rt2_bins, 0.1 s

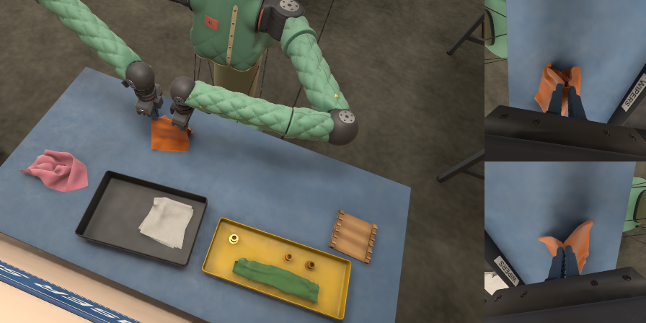R 614 -79 122, 0 7 -100, -100 -8 -1, 4. L 611 39 123, 0 -8 -100, 100 6 0, 12. Base. Camera 1150 373 1089, -45 -8 -89, -35 93 9

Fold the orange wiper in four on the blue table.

0 128 128 136 128 128 128 255 129 128 136 128 128 128 241 128 128 128
